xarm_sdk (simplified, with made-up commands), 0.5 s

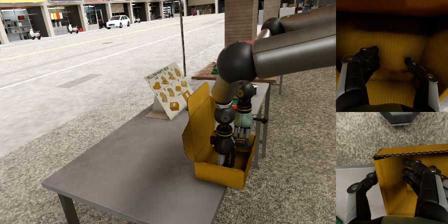R 464 -109 57, 0 0 -100, -1 100 0, 50, tips 0 -34 145, 23 33 146, 0 33 146, -23 33 146. L 506 53 21, 1 0 -100, 2 100 0, 58, tips 0 39 145, 23 -39 146, 0 -37 146, -23 -37 147. Base. Camera 297 831 614, 45 -80 -39, -89 -45 -9
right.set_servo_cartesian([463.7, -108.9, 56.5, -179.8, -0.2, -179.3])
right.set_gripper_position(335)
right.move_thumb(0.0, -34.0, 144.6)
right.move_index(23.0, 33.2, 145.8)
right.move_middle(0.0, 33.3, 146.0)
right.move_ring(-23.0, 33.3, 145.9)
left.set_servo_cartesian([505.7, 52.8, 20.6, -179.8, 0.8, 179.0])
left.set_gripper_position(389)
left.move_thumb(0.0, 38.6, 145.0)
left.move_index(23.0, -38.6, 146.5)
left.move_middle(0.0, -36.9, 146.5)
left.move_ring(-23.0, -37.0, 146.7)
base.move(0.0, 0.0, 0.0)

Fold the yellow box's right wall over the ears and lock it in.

right.set_servo_cartesian([465.0, -113.5, 37.2, -178.3, 0.0, -179.3])
right.set_gripper_position(210)
right.move_thumb(0.0, -21.2, 142.3)
right.move_index(23.0, 25.9, 145.7)
right.move_middle(0.0, 25.9, 145.8)
right.move_ring(-23.0, 27.7, 145.7)
left.set_servo_cartesian([504.4, 52.5, 8.9, -181.6, 1.7, 179.2])
left.set_gripper_position(393)
left.move_thumb(0.0, 38.0, 145.0)
left.move_index(23.0, -55.5, 148.5)
left.move_middle(0.0, -37.2, 146.6)
left.move_ring(-23.0, -37.3, 147.1)
